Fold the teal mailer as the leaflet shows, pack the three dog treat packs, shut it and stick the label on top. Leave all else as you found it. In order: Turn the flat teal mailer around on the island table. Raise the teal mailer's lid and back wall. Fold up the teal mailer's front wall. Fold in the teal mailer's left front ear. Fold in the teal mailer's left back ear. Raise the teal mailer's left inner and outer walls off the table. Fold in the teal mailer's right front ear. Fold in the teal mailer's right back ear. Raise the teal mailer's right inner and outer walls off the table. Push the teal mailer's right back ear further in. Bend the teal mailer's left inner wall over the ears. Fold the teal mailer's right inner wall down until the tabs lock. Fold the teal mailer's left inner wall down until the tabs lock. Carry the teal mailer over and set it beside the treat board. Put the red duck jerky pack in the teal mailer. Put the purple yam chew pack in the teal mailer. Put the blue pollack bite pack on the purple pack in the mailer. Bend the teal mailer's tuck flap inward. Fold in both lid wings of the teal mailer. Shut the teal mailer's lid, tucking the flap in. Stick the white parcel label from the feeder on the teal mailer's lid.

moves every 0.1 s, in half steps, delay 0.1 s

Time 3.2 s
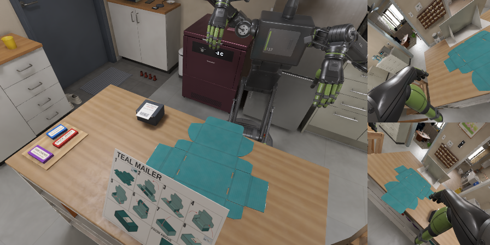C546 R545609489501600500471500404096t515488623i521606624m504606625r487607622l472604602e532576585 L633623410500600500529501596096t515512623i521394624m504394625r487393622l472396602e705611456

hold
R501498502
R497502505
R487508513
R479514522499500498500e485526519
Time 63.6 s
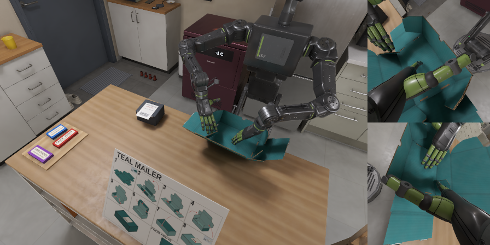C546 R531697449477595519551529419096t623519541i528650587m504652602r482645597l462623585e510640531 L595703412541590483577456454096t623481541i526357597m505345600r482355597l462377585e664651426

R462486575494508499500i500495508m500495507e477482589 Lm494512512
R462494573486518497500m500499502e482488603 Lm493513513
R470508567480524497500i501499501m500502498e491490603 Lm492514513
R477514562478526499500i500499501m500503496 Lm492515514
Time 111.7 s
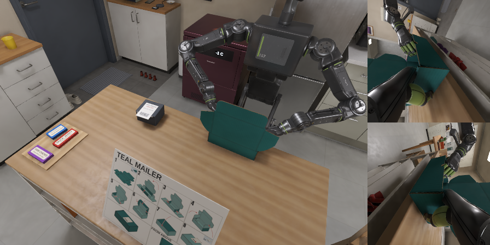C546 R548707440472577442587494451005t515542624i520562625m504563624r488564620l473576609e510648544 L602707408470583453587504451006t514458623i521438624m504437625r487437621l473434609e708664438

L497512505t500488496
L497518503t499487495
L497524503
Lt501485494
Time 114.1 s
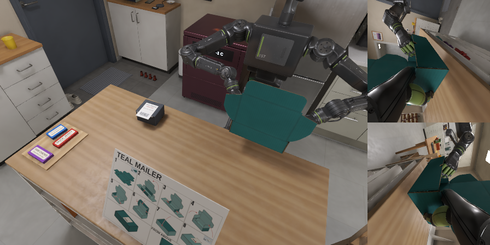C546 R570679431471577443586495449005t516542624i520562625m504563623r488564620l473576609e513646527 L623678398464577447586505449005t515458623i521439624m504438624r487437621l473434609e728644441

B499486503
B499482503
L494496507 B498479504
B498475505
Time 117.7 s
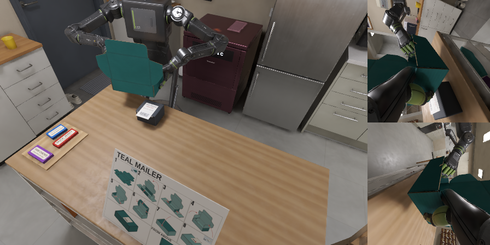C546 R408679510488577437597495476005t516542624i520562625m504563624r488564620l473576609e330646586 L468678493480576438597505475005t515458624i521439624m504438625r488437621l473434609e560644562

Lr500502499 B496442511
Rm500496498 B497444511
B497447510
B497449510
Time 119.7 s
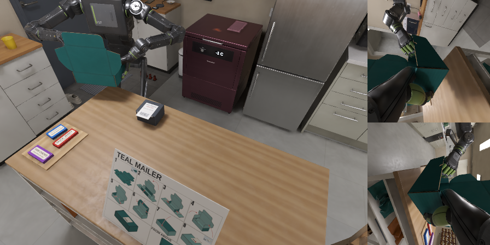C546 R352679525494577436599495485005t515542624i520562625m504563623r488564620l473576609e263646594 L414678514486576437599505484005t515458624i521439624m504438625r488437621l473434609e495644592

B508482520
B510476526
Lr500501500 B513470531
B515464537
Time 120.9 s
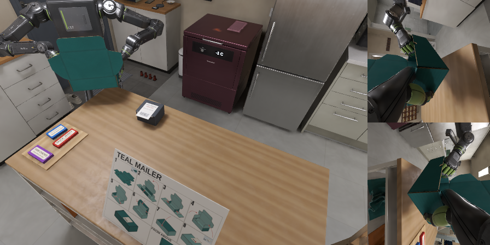C546 R347679502519577439597495523005t515542624i520562625m504563623r488564620l473576609e241646536 L408678515511576436597505522005t515458624i521439624m504438625r487437621l473434609e458645617

B531436570
B531436570
Rt501515494 B530435570
B530435570
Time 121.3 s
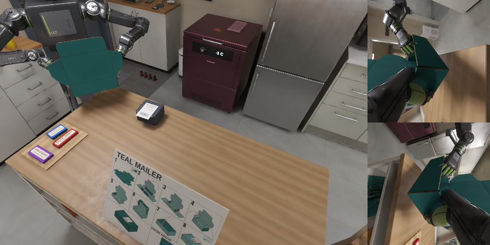C546 R349679488531577445590495543005t515542624i520562625m504563624r488564620l473576609e238646499 L406678514524576440590505543005t515458624i521439624m504438625r487437621l473434609e433645624

Lt502483493 B531436569
Rt502515494 B531436570
B529437568
B528440565
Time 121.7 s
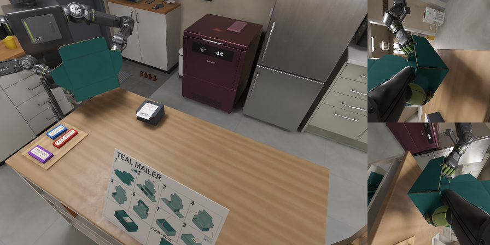C546 R353679476542577453579495561005t515542624i520562625m504563624r488564620l473576609e242646463 L404678513537576447579505561005t515458624i521439624m504438625r487437621l473434609e406644626

B527441563
B525445559
B523449555
B522452551
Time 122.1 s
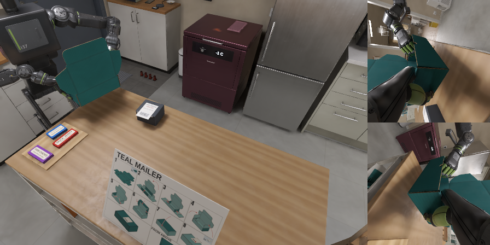C546 R359679466551577461566494575005t515542624i520562625m504563624r488564620l473576609e253646431 L401678512546576454567504575005t515458624i521439624m504438625r487437621l473434609e383644624

B520456546
B518461542
Lr501501500 B515466537
B512471531
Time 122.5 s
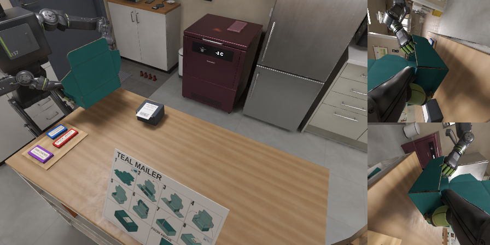C546 R365679459555577469555494583005t515542624i520562625m504563624r488564620l473576609e265646409 L401678510552576461556504583005t515458624i521439624m504438625r487437621l473434609e366644618

Li499506498 B509477524
B507482519
B505488513
B503494506
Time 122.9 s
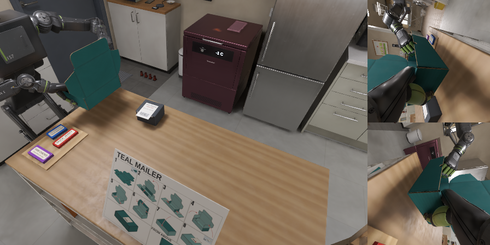C546 R368679456558577473549494587005t515542624i520562625m504563624r488564620l473576609e273646398 L400678510554576465550505587005t515458624i521439624m504438625r488437621l473434609e356644615

hold
hold
hold
hold
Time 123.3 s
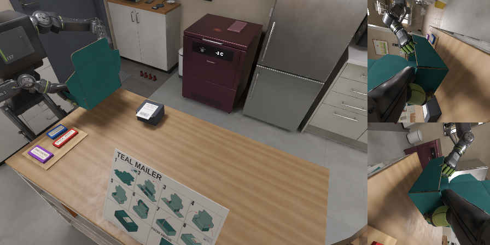C546 R369679456558577473548495587005t515542624i520562625m504563624r488564620l473576609e274646397 L400678510554576465549505587005t515458624i521439624m504438625r488437621l473434609e355644614

hold
R497504497500500500500 L497502497500500500500
R497532493 L495530495
R498560489t502515494i500495499m500495498 L494562490t502484493
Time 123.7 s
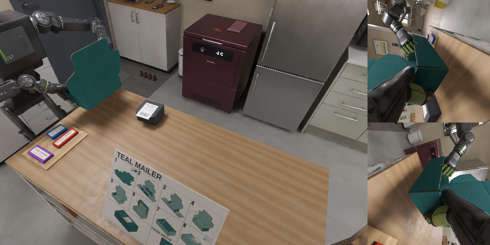C546 R368680456558577473548495587005t515543624i520562625m504563624r488564620l472576609e274646397 L400679510555576465549504587005t515458623i521438624m504437625r488437621l473434609e355644614

R499574487500498498500 L494574488498498500500
R499576487 L493574488
R497576487500498500500 L493574488
R496570489 L493570488500500500500
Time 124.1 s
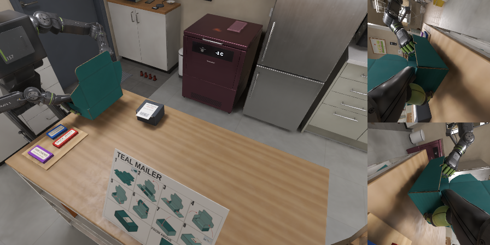C546 R369697453558577473547495588005t515543624i521562625m504563624r488564620l473576609e270653398 L400696508555576466548505588005t515458623i521438624m504437625r488437621l473434609e354651612

R497548493 L493548494
R499526498 L496524499
R498512501 L498512500
R498512501 L496510499
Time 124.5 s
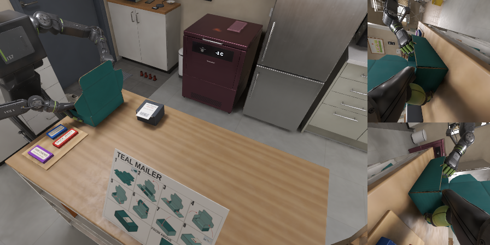C546 R369706452558577474547495588005t515543624i521562625m504563624r488564620l473576609e269657400 L399706507555576466548504588005t515458623i521438624m504437625r488437621l473434609e353656609

R498510500 L496508501
L496506501
hold
hold
R498504500t501508497i500497499m500497499r500499499 L494502499t501492497i500503499m500501500
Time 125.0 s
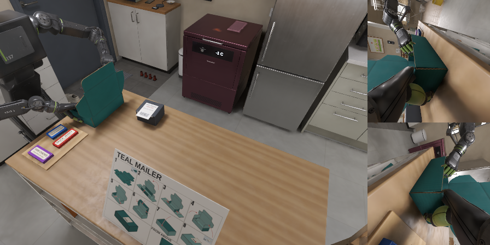C546 R369707452558577474547495588005t515543624i521562625m504563624r488564620l473576609e269658400 L399706506554577467547504588005t515458623i521439624m504437625r488437621l473434609e354657608

R498502500t501500500i500499500m500499500r500499500 L493500494499500498500t501500500i500501500m500501500r500501500
R498500500t500498500i500502500m500502500r500502500l500502500 L492498490t500502500i500498500m500498500r500498500l500498500
R498496500t500496500i500505500m500505500r500505500l500505500 L493496488t500503500i500495500m500495500r500495500l500495500
R499494498t500484499i500511500m500512500r500511501l500511500 L493494488t500512500i500490501m500491500r500491500l500492500
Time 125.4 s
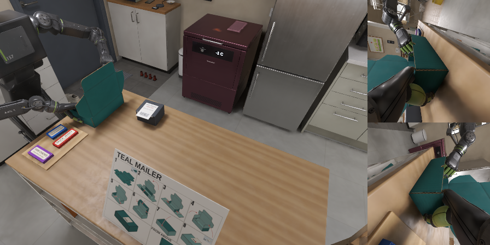C546 R369707452558577474547495588007t515540625i521562625m504563624r487564620l472576609e269658400 L399706506555577468546504588009t515462624i521439624m504438625r488437621l473434609e354657608

R499490498502500500500t500469498i500522500m500522501r500518502l500520497 L493490488501500502500t500514499i500493501m500495500r500495500l500496500
R500480498506500512500t500468498i500520500m500520501r500521501l500517496 L496482493507500512500t500514499i500498501
R502470499509498525500t500481500i500511500m500512501r500513500l500509497 L500472498515500522500t500506500r499500501l499501500
R507464497512498529500t500494501m500501500r500503499l500499501 L502468500519500525500t500501501i500501501
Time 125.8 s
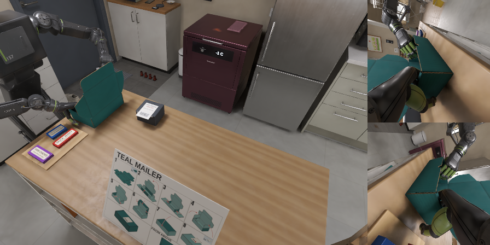C546 R369705452555580475547495588054t515514624i521582625m504584625r487583622l472595607e271655399 L398705503552580469547504588030t515475624i521430625m504430625r488430621l473427609e355657606

R507466496512498529500t500501501m500498500r500498500l500494502 L502468500518500527500t500498501
R505466497512498529500l500492503 L500468500516500526500
R501464496512500529500l500494502 L500466502516500526500
R493460494514504530500 L498462510516496526500
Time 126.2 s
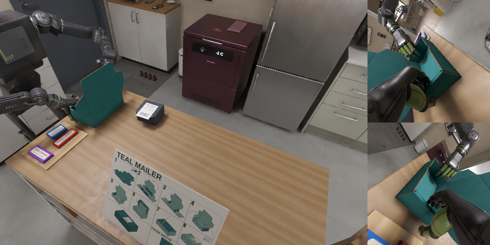C546 R370698451533593484547499588061t515508624i521585625m504585625r487586622l473588610e279645398 L398698504532593482546501589030t515476625i521431626m504431625r487430622l472428609e361654600

R485458492515508526500l500500499e513468497 L496458518515490526500
R476456490515512524500l500500499e500470492 L492456525513486525500
R470452487515516524500 L493452531511484525500
R468452488515516524500l500501500 L493452531511482523500
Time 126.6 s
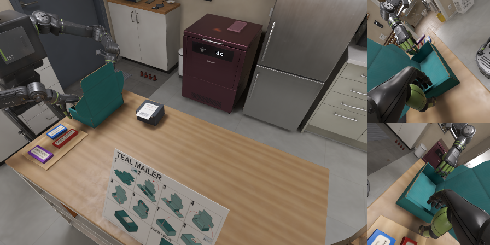C546 R366689449513599493553499585061t515509624i521585625m504585625r487586622l474583611e281638397 L396689509513599494539501592030t515476625i521431626m504431625r487430622l472428609e365650597

R471456485513518522500l499505498 L493458529511484523500
R482478481509526514500 L496472518507490516500
R491498477503534505500
R495506476500538500500
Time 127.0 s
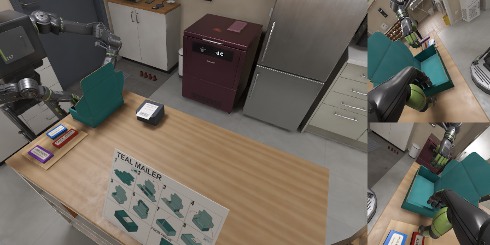C546 R360682446500600500567500574061t515509624i521585625m504585625r487586622l474584610e278634395 L395682514500600500530500595030t515476625i521431626m504431625r487430622l472428609e366646598

R498508475500538500500
R497508477500538500500
R495508476500538500500
R495508476500538500500
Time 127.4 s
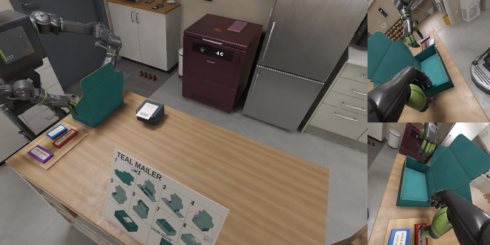C546 R360684441500600500586500552061t515509624i521585625m504585625r487586622l474584611e273634393 L395682514500600500530500595030t515476625i521431626m504431625r487430622l472428609e366646598

R497508477500538500500
R497508479500538500500
R495508476500538500500e494500499
R495506476500538500500e496500499
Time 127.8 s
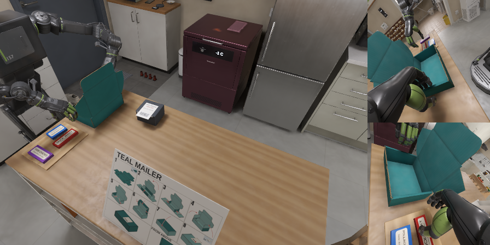C546 R360687435500600501597500525061t515509624i521585625m504585625r487586622l474584611e269635392 L395683514500600500530500595030t515476625i521431626m504431625r487430622l472428609e366646598

R497506477498538500500e496504499
R497508477500538500500
R497508477500538500500
R497508477500538500500
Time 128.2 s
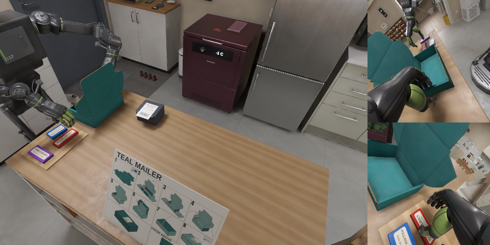C546 R360688430500600500600500497061t515509624i521585625m504585625r487586622l474584611e268635392 L395682514500600500530500595030t515476625i521431626m504431625r487430622l472428609e366646598

R497506479500536500500
R497506479500536502500
R497506477500538502500
R495508476500538500500
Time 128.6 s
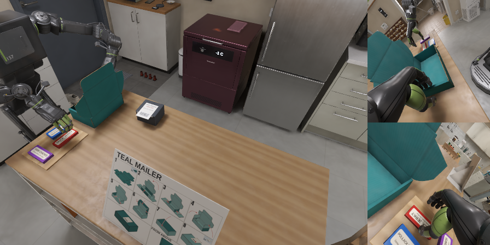C546 R359690425500600500595500469061t515509624i521585625m504585625r487586622l474584611e268637392 L395682514500600500530500595030t515476625i521431626m504431625r487430622l472428609e366646598

R495508478498534500500
R497504487498522500500
hold
hold
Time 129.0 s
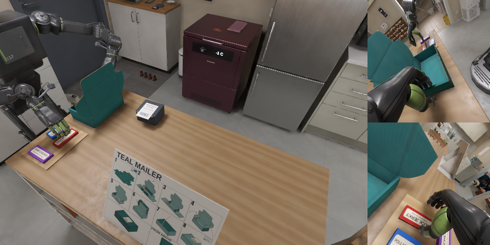C546 R359692421500600500586500450061t515509624i521585625m504585625r487586622l474584611e270640393 L395683514500600500530500595030t515476625i521431626m504431625r487430622l472428609e366646598

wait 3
L498498501
hold
hold
R494524499500498500500t500501500r500498500l499502499e496504499
R488550497500494500500t501506500i500497500m500499500l499502499e491516502
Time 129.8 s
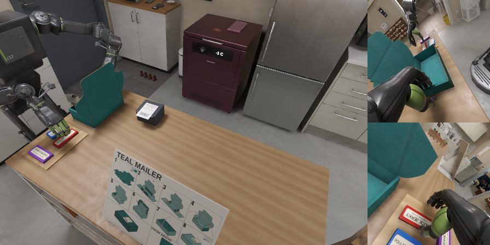C546 R359692421500600500587499450061t515509624i521585625m504585625r487586622l474584611e270640393 L395683514500600500530500595030t515476625i521431626m504431625r487430622l472428609e366646598

R488554497t500501500i500499500m500500501l499502499e489518502
R492546498t500507500i500496500m500498500l499503498
R496540501t500498500i501500500l499503498 L498498501
R498532501l499503498
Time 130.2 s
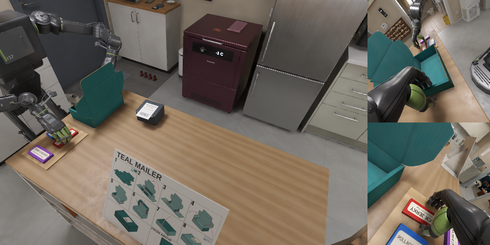C546 R357704421500600500588500452055t515513624i521582625m504584625r487584622l474582611e268643394 L395683514500600500530500595030t515476625i521431626m504431625r487430622l472428609e366646598

R498518501t500497500i500501500l499503498
Rl499503498
Rl499504498
Rl499504498
Rl499504498
hold
